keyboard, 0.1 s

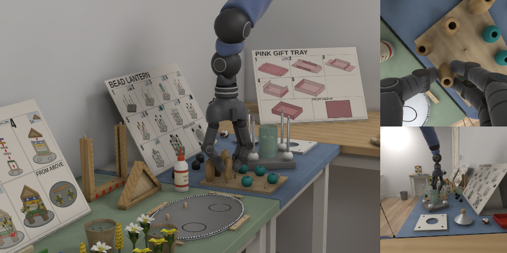R 88 473 1600, 0 100 0, 93 0 38, 14, tips 0 -18 176, 15 18 178, -15 19 178. Base. Camera 538, 0 23 97, 100 2 0

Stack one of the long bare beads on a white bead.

> d7 r11 w6 x14
